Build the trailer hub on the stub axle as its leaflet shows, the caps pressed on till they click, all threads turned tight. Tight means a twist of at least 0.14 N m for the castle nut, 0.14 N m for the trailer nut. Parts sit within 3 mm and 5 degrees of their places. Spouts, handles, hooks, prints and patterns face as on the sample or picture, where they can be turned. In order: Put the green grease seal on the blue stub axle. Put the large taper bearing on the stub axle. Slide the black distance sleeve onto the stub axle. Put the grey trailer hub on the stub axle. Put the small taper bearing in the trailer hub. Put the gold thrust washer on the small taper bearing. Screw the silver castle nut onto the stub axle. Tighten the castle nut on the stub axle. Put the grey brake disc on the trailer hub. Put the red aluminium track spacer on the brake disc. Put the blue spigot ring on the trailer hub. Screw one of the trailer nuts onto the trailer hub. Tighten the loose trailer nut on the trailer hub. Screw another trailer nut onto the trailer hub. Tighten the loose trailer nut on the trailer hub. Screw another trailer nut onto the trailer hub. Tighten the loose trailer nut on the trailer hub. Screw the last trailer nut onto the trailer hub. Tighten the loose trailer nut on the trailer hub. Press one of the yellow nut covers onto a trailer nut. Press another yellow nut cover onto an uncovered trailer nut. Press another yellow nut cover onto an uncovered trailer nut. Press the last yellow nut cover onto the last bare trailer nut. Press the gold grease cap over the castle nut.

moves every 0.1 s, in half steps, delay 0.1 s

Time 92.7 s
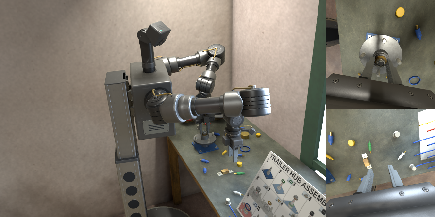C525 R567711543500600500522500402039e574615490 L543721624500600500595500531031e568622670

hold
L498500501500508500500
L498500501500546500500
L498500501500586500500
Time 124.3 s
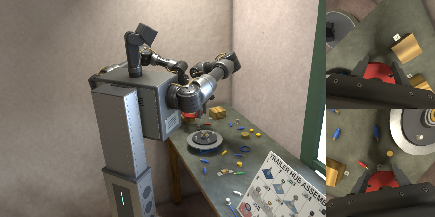C525 R546715666502600500443501418060e579620624 L517715686498600501556501583059e464620695

R508480415 L531482400
R509480414 L531480400
R508482415 L531480400498500495500
R510482416 L531482400
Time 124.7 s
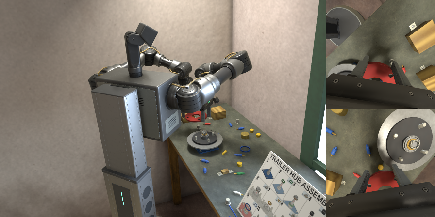C525 R550712648502600499444501417060e590618613 L521712667498600501556501583060e471619689

R510482416 L531482400
R508484415e538486437 L531482400e547486449
R507488417e536488439 L530486402e546472440
R507494424 L527494410e541478443
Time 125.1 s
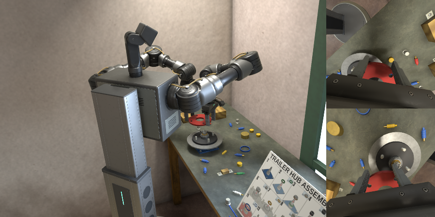C525 R554709630502600500444501417060e599616601 L525709649498600501556501583060e480618680

R505504436 L526504420
R498516459 L521516444
R495522479 L515522465
R491516497 L511516481
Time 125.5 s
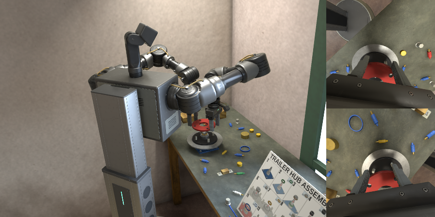C525 R557710615502600500444501417060e604616592 L528710635498600501556501583060e487616671

hold
hold
hold
R489500507502496505500 L511500489500498496500
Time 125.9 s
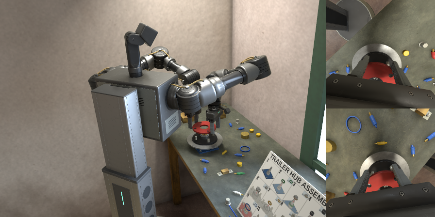C525 R557713614502600499444501417060e605619591 L528713633498600500556501583060e488618670

R493506508502494505500 L511504489500496496500
R491520507 L511518489
R489532507 L510530491
R489538507 L510538491498500495500
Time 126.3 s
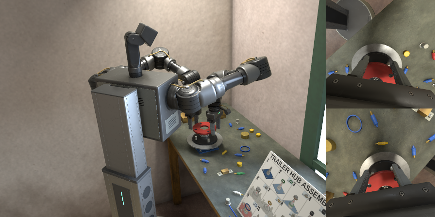C525 R558715614502600500446501416060e605620591 L528715633497600501554501584060e489620669

R489536507 L510538491
R489530507 L510530491
R487522506 L510520491
L510510491
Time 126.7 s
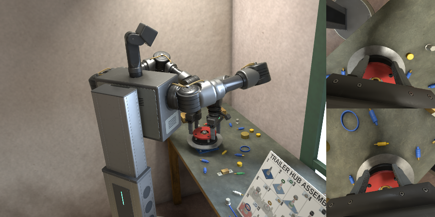C525 R558722614502600499446500416060e606627592 L528722633497600500554501584060e490626669

hold
R489498507
hold
hold
R489508507 L510506491
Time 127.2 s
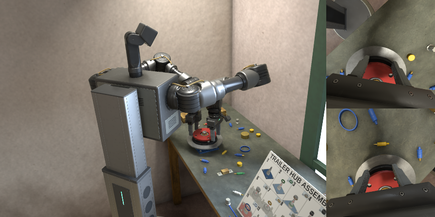C525 R558724614502600499446501416060e606629592 L528724633497600501554501584060e490627669

R489518507 L510516491
R490520505 L510520491
R490514505 L510514491
L510506491
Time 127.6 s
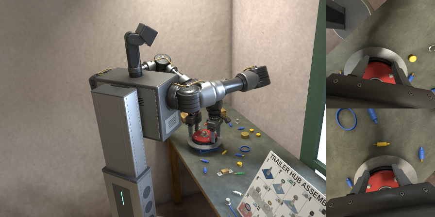C525 R558727614502600500446501416060e606632592 L528727633497600501554501584060e490629669

R487502506
hold
hold
R492500504 L504500495
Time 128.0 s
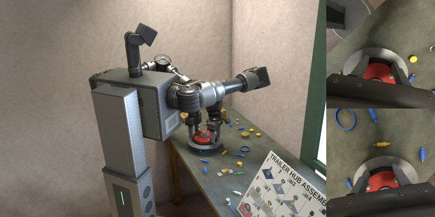C525 R558728614502600500446501416060e606632592 L528728633498600501554501584060e490630669

R498500499 L500500500
R503500497e507496488 L495500502
R508496495 L492496505
R510482495 L493480508
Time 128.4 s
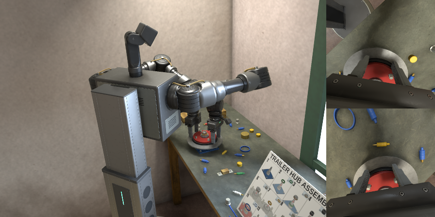C525 R558728614500600500446500416060e606632591 L528728633499600500554500584059e489630670

R515470495499498502500 L498462512
R540476491500488500500 L506452536e482454519
R571494488500476500509 L512454566500500500474
R599516481500464500500 L519462592
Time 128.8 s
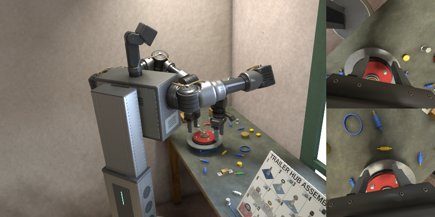C525 R564723612500600500451500413060e609628585 L528720639500600500554500584059e487624673

R616532481500454500500e527512399 L525472610
R619546478500450500500 L524480618
R611550482501452498500 L523482622
R583550484501464498500 L523482617
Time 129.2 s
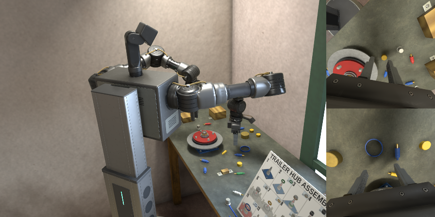C525 R587730609499600500480500402069e614631565 L533714661499600500554501584033e481619679

R550544491501478498500 L521482610
R523528496500490500500 L517488587
L511492562
L506494530
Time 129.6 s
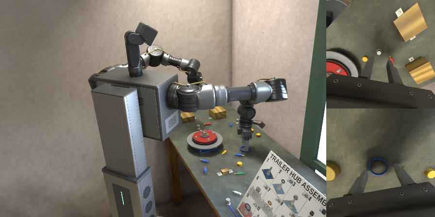C525 R597738607499600500494500400069e615635559 L537711682499600499554501584033e479618681

R498498499501500498500
L500498500
L500500500
hold
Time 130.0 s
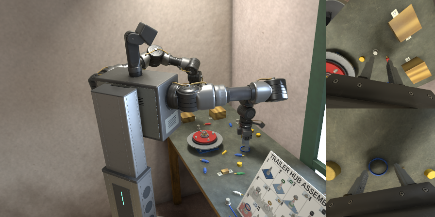C525 R597738607500600500494500400069e615635559 L537711684500600500554501584033e480618681

R499502504
R501506509
R502512511
R502518507
R499520502
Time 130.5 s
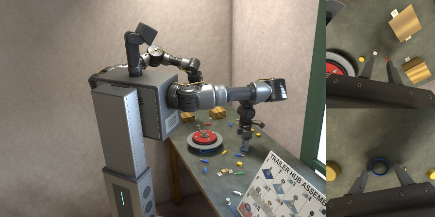C525 R597739608500600500495500400069e615636561 L537711684500600500554500584033e480618681

R498518499
R500512500
hold
hold
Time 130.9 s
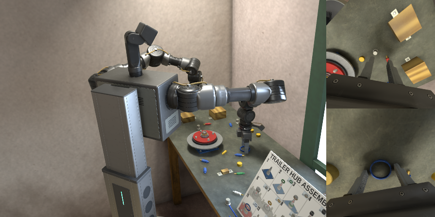C525 R597743608500600500494500400069e615638562 L537711684500600500554500584033e480618681

hold
R498500499500500500478
hold
hold
hold
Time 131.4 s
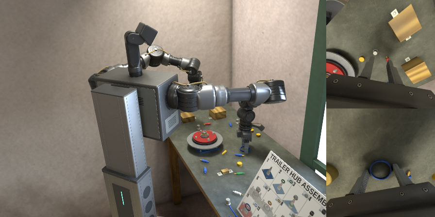C525 R597743608500600500494500400056e615638562 L537711684500600500554500584033e480618681

hold
hold
R500486500500500500493
R498464499
R486442503e503464497
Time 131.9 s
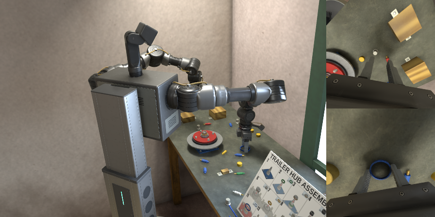C525 R597741608500600500494500400054e615638561 L537711684500600500554501584033e480618681

R466428511e498456510
R441428516
R418436525
R400450529
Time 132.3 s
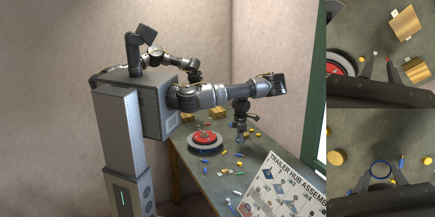C525 R588727611500600500494500400054e614630563 L537711684500600500554501584033e480618681

R390458532499498502500
R386462532e468472603
R386464532e456466614
R386468530
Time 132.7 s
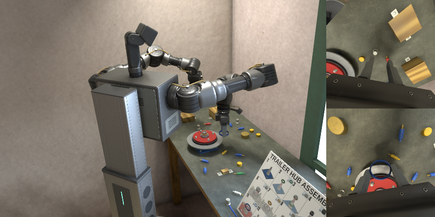C525 R566719617500600500495500400054e610625580 L537711684499600500554501584033e480618681

R391472530500498500500
R410486524
R438506518
R465514508
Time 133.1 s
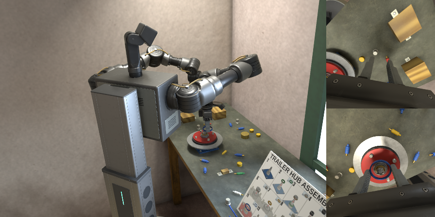C525 R546714623501600500496500400054e598620603 L537711684500600500554501584033e480618681

hold
R498502499
hold
hold
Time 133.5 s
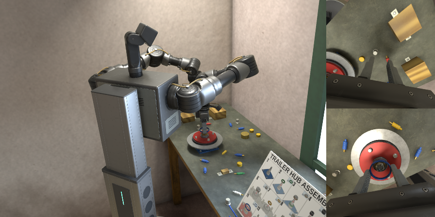C525 R543716623500600500496500400054e595622608 L538711684499600500554500584033e480618681

R499502502
R501508503
R501526503
R500542500
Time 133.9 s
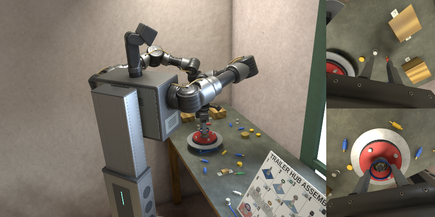C525 R543717624500600500496500400054e595622608 L537711684500600500554500584033e480618681

R500542500
R500532500
R500522500
R500516500500500500500
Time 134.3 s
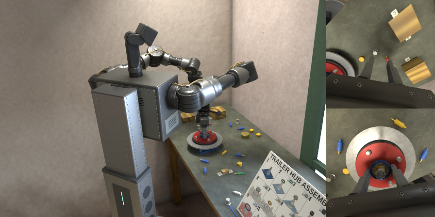C525 R543725624500600500496500400054e595630609 L537711684500600500554500584033e480618681

R500512500
hold
hold
R500504500 L505524493501504498500e503508499
R500500500499500502510 L507550486501508498500e511528493
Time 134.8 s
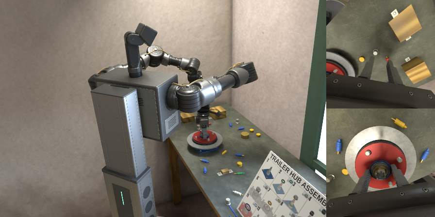C525 R543725624500600500496500400054e595631609 L537711684500600500554500584033e480618681

R500500500499500502508 L509578476500512500500
R500500500500500500500 L510590472500516500500e520572486
L510582474500514500500e519570484
L506560483501508498500e511554489
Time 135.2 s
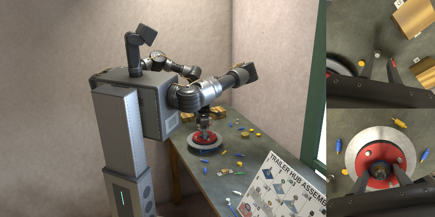C525 R543725624500600500496500400061e596631609 L539725680500600500561500579033e483628679

L503532491e504530495
R498496499 L500512496500502500500e503514499
R501478498e496474500
R506456496
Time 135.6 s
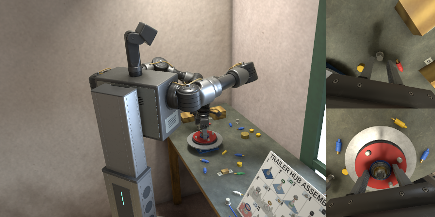C525 R543725624500600500496500400062e595631609 L540734677500600500564500577033e484636677

R525446484
R551452466
R582466447
R602480433
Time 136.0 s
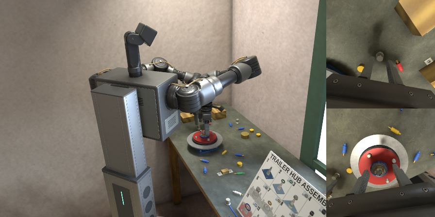C525 R548716621500600500496500400062e600621602 L540733677500600500564500577033e484636677

R608488427
R608490427e547500340
R605490430e530502345
R599490434e518508353
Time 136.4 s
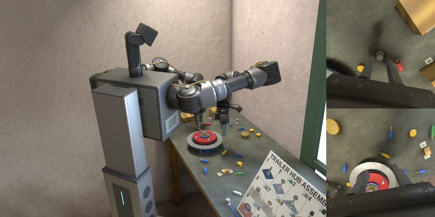C525 R570712606500600500496500400062e612620571 L540733677500600500564500577033e484636677

R580494446
R557496461
R531498480
hold
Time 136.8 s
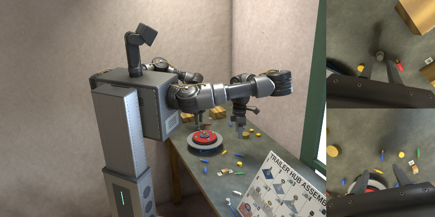C525 R586711595499600500496500400062e615622546 L540733677500600500564500577033e484636677

hold
hold
L500500500
R500500500 L498508499
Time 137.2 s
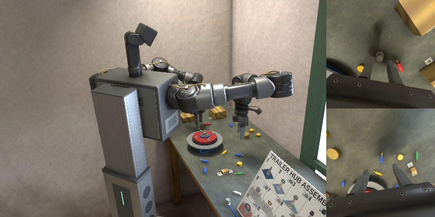C525 R588711594500600500496500400062e614623544 L540733677500600500564500577033e484636677

L496524499
L494532500
L496532500
L497522501
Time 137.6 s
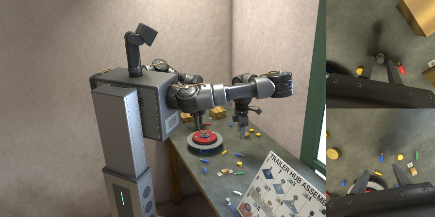C525 R588711594500600500496500400062e614623544 L539737677500600500564500577033e484639677

hold
hold
hold
hold
